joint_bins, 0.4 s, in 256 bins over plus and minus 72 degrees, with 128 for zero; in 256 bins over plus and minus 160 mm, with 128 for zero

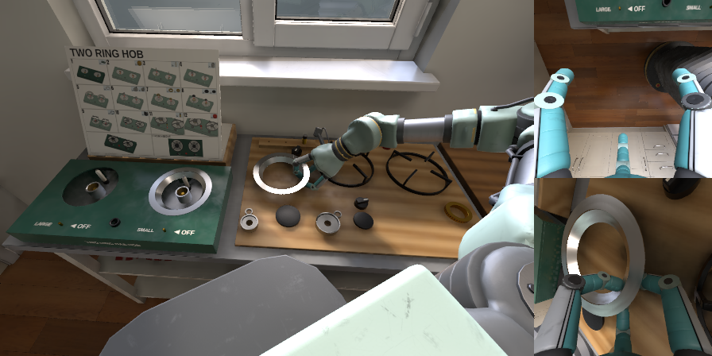R joints 89 75 -114 110 -89 39 -42, 467 -321 33, 34 49 -80, -47 -65 -60, 0, tips 0 -8 131, 5 3 130, -6 3 130. L joints 125 64 -104 106 -117 129 -93, 419 369 286, 0 0 -100, 0 -100 0, 142, tips 0 82 147, 71 -41 147, -71 -41 147. Torso joints 307. Base. Head -25 49. Camera 95 -34 559, 59 -28 -75, -43 -90 0

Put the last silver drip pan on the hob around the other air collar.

127 129 129 128 131 126 125 21 128 128 128 128 128 128 128 128 128 128 128 128 128 128 128 128 255 128 128 128 128 128 128 128 128 128 128 128 128 128 128 128
